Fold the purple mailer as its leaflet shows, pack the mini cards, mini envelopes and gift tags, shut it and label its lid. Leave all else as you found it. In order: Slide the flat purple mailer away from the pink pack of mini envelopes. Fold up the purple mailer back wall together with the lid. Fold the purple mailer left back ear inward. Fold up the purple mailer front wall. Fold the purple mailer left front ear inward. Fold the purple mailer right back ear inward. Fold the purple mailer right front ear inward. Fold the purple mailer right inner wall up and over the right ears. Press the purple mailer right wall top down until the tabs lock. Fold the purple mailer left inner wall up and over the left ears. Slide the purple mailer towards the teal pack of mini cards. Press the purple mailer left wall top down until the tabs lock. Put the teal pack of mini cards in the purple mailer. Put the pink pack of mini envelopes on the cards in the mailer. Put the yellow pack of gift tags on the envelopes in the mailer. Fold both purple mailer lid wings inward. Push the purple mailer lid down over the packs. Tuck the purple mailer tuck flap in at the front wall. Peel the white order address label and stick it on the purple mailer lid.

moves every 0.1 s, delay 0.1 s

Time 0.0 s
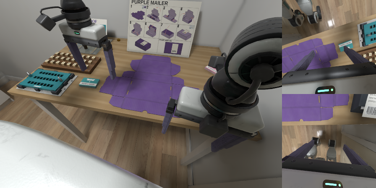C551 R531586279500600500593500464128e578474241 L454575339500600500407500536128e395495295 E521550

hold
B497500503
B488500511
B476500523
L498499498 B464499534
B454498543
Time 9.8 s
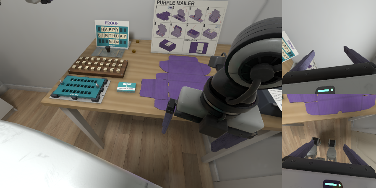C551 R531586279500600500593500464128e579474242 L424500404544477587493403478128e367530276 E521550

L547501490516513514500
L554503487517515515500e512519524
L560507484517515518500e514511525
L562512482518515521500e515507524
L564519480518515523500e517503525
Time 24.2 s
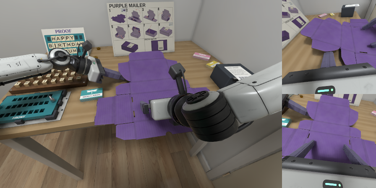C545 R515584325488568572599500517128e586497280 L479584364577554535542499409000e381536283 E504544

hold
hold
hold
L501495502499501501500
L502489502499503503500
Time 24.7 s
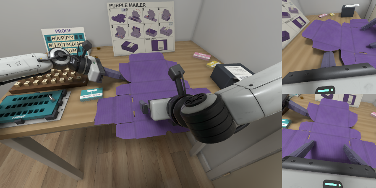C545 R514584326487566574599500517128e585497281 L479583364577554535542500409000e381536283 E504544

L504483500499505503500
L506479497498506503500
L508477493499506502500
L509477489500506500500e501488499
L510481484500506498500
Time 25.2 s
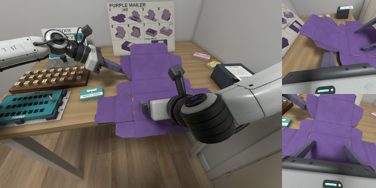C545 R514584326487566574599500517128e585497281 L481573362577558527533500406000e383532285 E504544

L511484480500506498500
L512488476499507499500
L513491473499508499500
L515495470499508499500
L517498468499507499500
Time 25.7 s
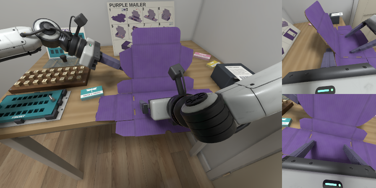C545 R514584326488566574599500517128e585497281 L485565351581556519523500403000e381529282 E504544

L518502467499506499500
L518508467499505499500
L514517471
L511525475499502500500
L507526481
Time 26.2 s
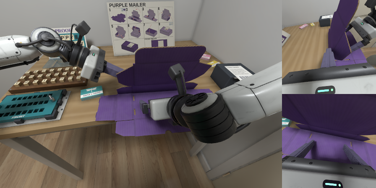C545 R514584326487566574599500517128e585497281 L493567335583555514516500401000e379529279 E504544

L503523486
L501515493
hold
L498504506e503495503
L494500514499501503500e505494505
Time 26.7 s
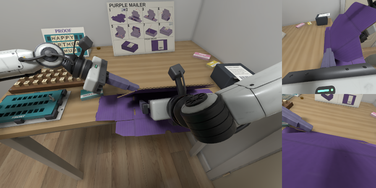C545 R514584326487566574599500517128e585497281 L494573331583554513516500401000e377532278 E504544

L485501522499500506500
L474508528498500510500
L471514526497500513500
L475515520498500515500
L478516515498500516500
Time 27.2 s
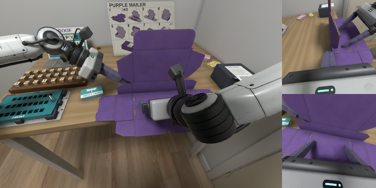C545 R514584326487566574599500517128e585497281 L484575342574566511515499401000e380528281 E504544

L481514513497499516500
L486511510498499513500
L491508507499500510500
L494505504
hold
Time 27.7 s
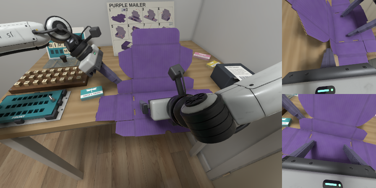C545 R514584326487566574599500517128e585497281 L476580347557582509515500401000e386523286 E504544

hold
L501501501
hold
hold
L501502502
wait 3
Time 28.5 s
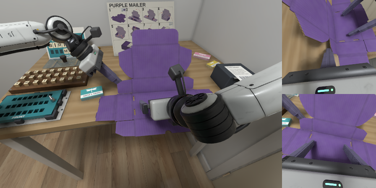C545 R514584326487566574599500517128e585497281 L475581347557582509516500401000e387523286 E504544

L500499495500501501500
L500497488501502501500
L503495481502502501500
L507494477503501501500e493489490
L515494477504500501500e496487492
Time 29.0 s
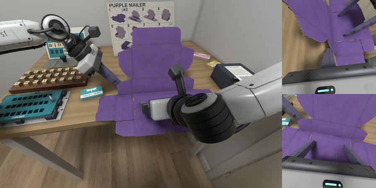C545 R514584326487566574599500517128e585497281 L476579342556582509514502401000e385522284 E504544

L521494482504498502500
L525496487504497502500
L527498493505497502500
L527501503505496502500
L527503513506496502500
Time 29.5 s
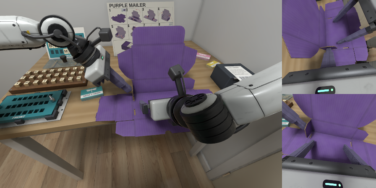C545 R514584326487566574599500517128e585498281 L487577333552583519517511402000e387514283 E504544

L526505518505497501500
L523504519504497501500
L517504517
L511503512501499500500
L506502507
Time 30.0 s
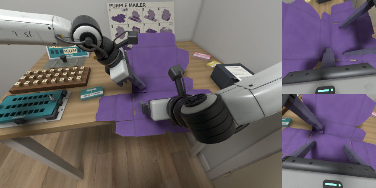C545 R514584326488566574599500517128e585498281 L499578341548583529523520405000e400510291 E504544

hold
hold
hold
hold
hold
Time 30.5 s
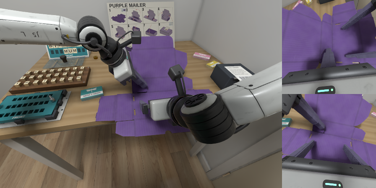C545 R514584326487566574599500517128e585498281 L501578343548583529523520405000e401510292 E504544

L499501502
hold
hold
hold
hold
L495495496497502501500
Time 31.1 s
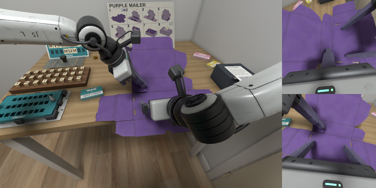C545 R514584326487566574599500517128e585498281 L501578343548582529523520405000e401510292 E504544

R502515496 L489488489494504501500
R502513496495501499500 L482479480491505501500
R503510498493502499500 L476474474489506501540e482496486
R507503500489504498500 L476474470492505502540
R510496502485506498500 L480479468496503502540
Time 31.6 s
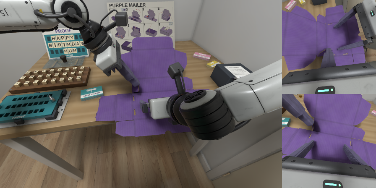C545 R515584326490570571599500515128e585497280 L492568333549586514515508401000e395510287 E504544

R513494503481505497500 L488489465500500505540
R513495504478502498500 L497497463504497508540
R514499504477500498500 L505504462506496510540
R515501503477500498500 L509509463507496511530e520468494
R515502502476500498500 L514514468510496511500
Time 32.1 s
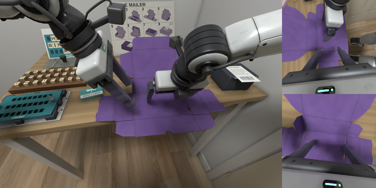C545 R522582327497591540600499509128e590495275 L489565313537591520517515403083e391502279 E504544

R515501503477500498500 L519518473512496512500
R514503503479499498500 L521521476512496511500
R512505502482499499500 L520523479511496510500
R507511501488500499500 L514529486507497506500
R503517500495500499500 L508533495504499503500
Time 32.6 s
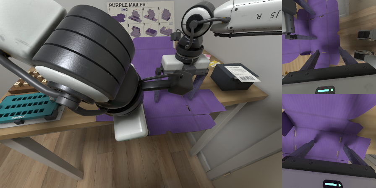C545 R529584329499600502599501510128e589503282 L499575300516589542518539410084e418483279 E504544

R501516500 L502529500e524504508
R500514500500500500500 L501522502500500500500
R500515500 L500512505
L499503508
L499493510
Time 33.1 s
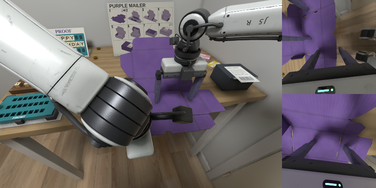C545 R530587329500600500599500510128e588506284 L500587301514589544518542411084e431483283 E504544

L499487511
L500481511
L499476514
L499476519
L499478523
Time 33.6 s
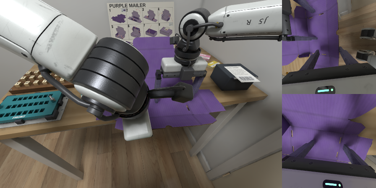C545 R530586330500600501600500509128e588505284 L499578305514589543517540410086e424483282 E504544

L498482528
L496487531e490502499
L495495533
L495502533
L496509529
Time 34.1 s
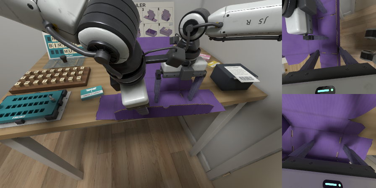C545 R529586330500600501600500509128e588505284 L498571318515589543518540410085e418485282 E504544

L496512523
L497510514
L498505508
hold
hold
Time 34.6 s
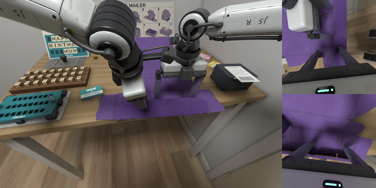C545 R530586330500600501600500509128e588505284 L497574325515589543518540410085e417488285 E504544

hold
hold
L496495496501500501500
L494488485499501501460
L490485472494502502460
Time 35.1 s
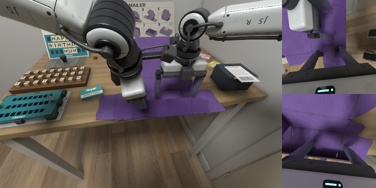C545 R529586330500600501600500509128e588505284 L496573323515589543518540410084e417488284 E504544

L487487463488503503460e485495488
L484491458484503504460
L482496456482503505460
L480504457482503505460
L479512461482502505460
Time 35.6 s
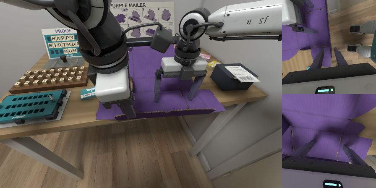C545 R530586330500600501600500509128e588505284 L488567302511598519512518402045e409487280 E504544

L483523473486501504463
L491530487490501502500
L499525504e505510511
L504515518e508505509
L499505525
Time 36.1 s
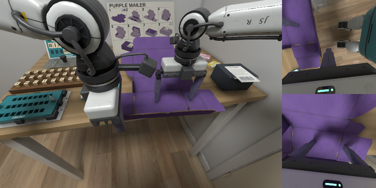C545 R530586330500600501600500509128e588505284 L483579294507600501509500400000e406493284 E504544

L491499527500500499500
L489496528500500497500
L494496529500500496500
L505496529501500494500
L516497528501500493500
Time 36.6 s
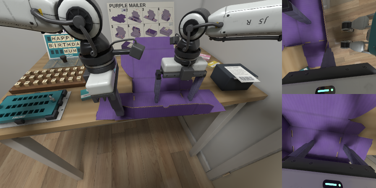C545 R530586330500600501600500509128e588505284 L480578308512599500509499400000e402498285 E504544

L523497523501499492500
L527498515501499492500
L528500501502500491500e505501503
L527503489502500490500e501500500
L524504484501500492500e501500500
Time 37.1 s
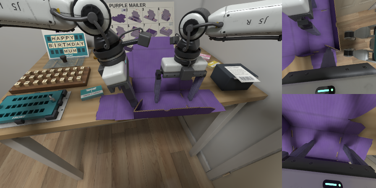C545 R530586330500600501600500509128e588505284 L493577314527596503510500400000e404502289 E504544

L522504485500500494500e505499502
L519503489
L515501493
L509501497
hold
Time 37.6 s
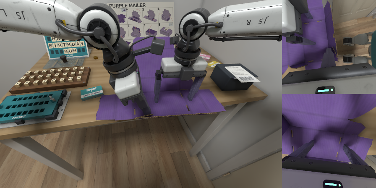C545 R530586330500600501600500509128e588505284 L503578308534594503510500400000e408501290 E504544

hold
hold
L494494505
L488487510
R501511499 L484479516
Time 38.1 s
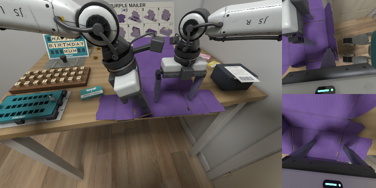C545 R529586330500600501600500509128e588505284 L502576309534594503510500400000e407501290 E504544

R502505500499499500460e500499499 L483477521499500502540
R507492501499499501460e505495494 L491483522499500504540
R515478503500499503460 L502492521500500505540
R527475507500500508500 L510498519500500506540
R538483509499501511500 L511502517500500507540
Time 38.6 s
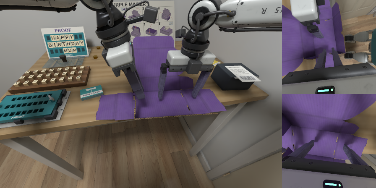C545 R534580330496600500599504510123e590503281 L498567319529596502510500400036e407500289 E504544

R545490510499500513460 L509506514499500508533
R547492510499500513460e535516480 L505509510499500508500
R543494513499502513460e526515484 L503511506500500508500
R536496517499504512460 L503511505500500509500
R524499524499509511468 L503511504500500509500
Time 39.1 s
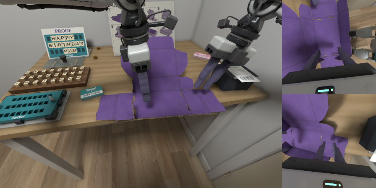C545 R557575336472596498596528507022e609511271 L501571325514599501509499400076e422499294 E504544

R513500532499513509500 L503512504500500508500
R506502536499515508500 L502513504500500507500
R503502536499516508500 L501515503500500506500
R499504533499515507500 L501519502500500504500
R491507528500513506500 L501523501e506506503
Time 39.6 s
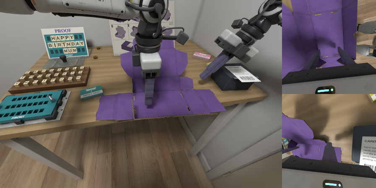C545 R563575354456590505588544483000e608518276 L502578327500600500509500400076e433500296 E504544

R476512517500508504500e490502509 L500524500
R465516507500504501500e492501506 L500523499
R466514501e494502505 L499519500
R476511498e497501502 L500516501
R491505495 L500517500
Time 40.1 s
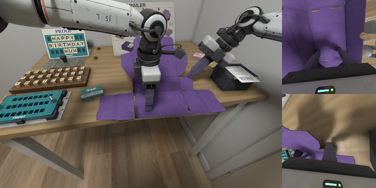C545 R549582360453588509584548473000e602521282 L503586327500600500509500400076e435503298 E504544

R502499489
R509495481
R512494476
R509492475
R502492475
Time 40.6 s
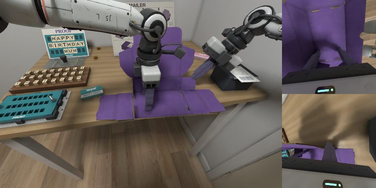C545 R551579351453588510584548473000e609519276 L503586327500600500509500400076e435504298 E504544

R492493479
R483494483
R475495489e497491499
R471497495e492491505
R470501498e490494508
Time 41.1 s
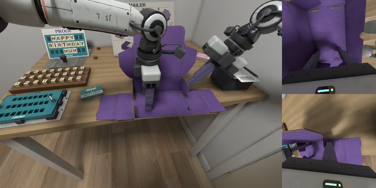C545 R543576341453588510584548473000e613516270 L502586327500600500509500400076e435503298 E504544

R473504501e490497509
R476507507e487500513
R481509515500500501500e486503515
R486508515e487502513
R491505511
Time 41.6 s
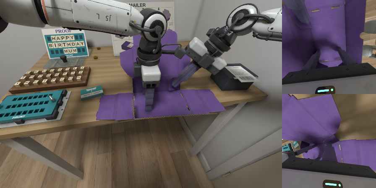C545 R531578344453588510584548473000e607514276 L503586327500600500509500400076e435504298 E504544

R496503507
R499502504
hold
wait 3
R501502502
R501503503
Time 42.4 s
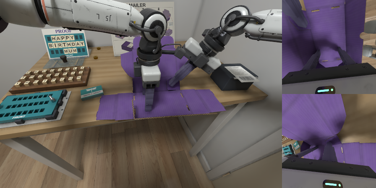C545 R529578346452587510583548474000e604515278 L503586327500600500509500400076e435504298 E504544

R501503504
hold
hold
R501500500
R505493495
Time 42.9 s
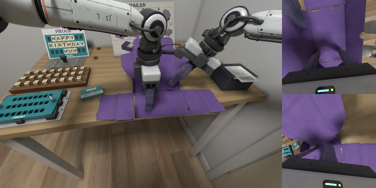C545 R529579346452587510583548474000e604515279 L503586327500600500509500400076e435504298 E504544

R511484488
R517475481500499499500
R520471475499498498500
R520477472499494493500
R520488472499489487500e501483488
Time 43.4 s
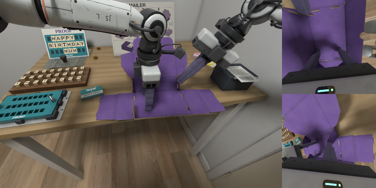C545 R536568338454588510584547475000e610511271 L503586327500600500509500400076e435504298 E504544

R520496472499485483500
R519499471499483481500
R519500471499483480500
R520501470499485482500
R519505465499490488500e508493484
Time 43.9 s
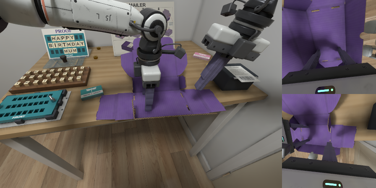C545 R546564321481598501598519499000e610503266 L503586327500600500509500400076e435503298 E504544

R518510460499495494500e518500476
R516515459e523508473
R513519463
R507528478499500500500
R500534495
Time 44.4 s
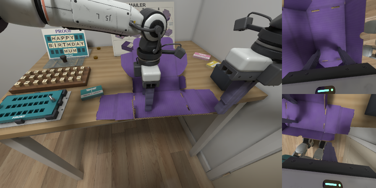C545 R555570300493600500599507509000e619505254 L503586327500600500509500400076e435504298 E504544

R494525511
R491511521
R497501526500500501500e491496513
R505497529500500503500e495498507
R505496530500500504500
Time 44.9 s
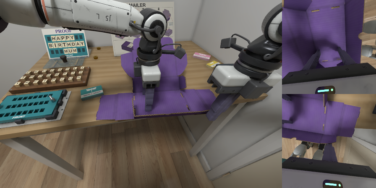C545 R553579305493600499599507509000e617507259 L503586327500600500510500400076e435504298 E504544

R498496529500500504500
R487497527500500505500
R479497525500500507500
R475497519500500508500
R474498511500500508500
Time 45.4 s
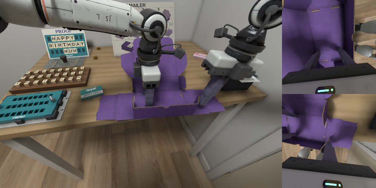C545 R549577319484599498598517509000e613508266 L503586327500600500510500400076e435504298 E504544

R474501497499500509500e500503501
R476504485499501510500e508504493
R481505480500501508500
R483505481499500506500
R485503486
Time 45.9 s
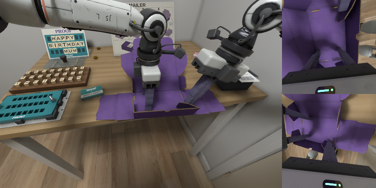C545 R537577315469595498595531508000e613510267 L502586327500600500510500400076e435504298 E504544

R489502491
R494501497
R499500501
R505495506
R511488511
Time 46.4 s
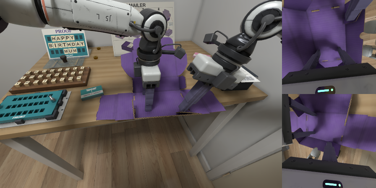C545 R532577311466594497594534508000e613510267 L503586327500600500510500400076e435504298 E504544

R520479517 L499514500
R530475520500500499540e503495493 L499508500
R540480516500500498540e507498489 L499493499
R548487510500500497540e512503485 L498474498
R553493505500500497540e514505483 L496457498500500499500
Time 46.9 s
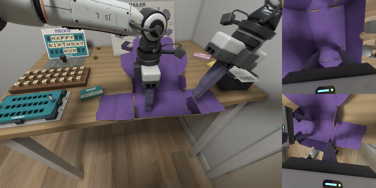C545 R545567318467594497594533508000e615509263 L502585326499600500509500400076e435503297 E504544

R554496503501500496540e514506483 L492454496500500498540
R553502502501500496535e513508484 L482462496500500496540
R552509501500500497500e512511485 L474472495500500495540
R550518500e512514486 L472490496500500496540
R546523500e511515488 L477506498500500498540
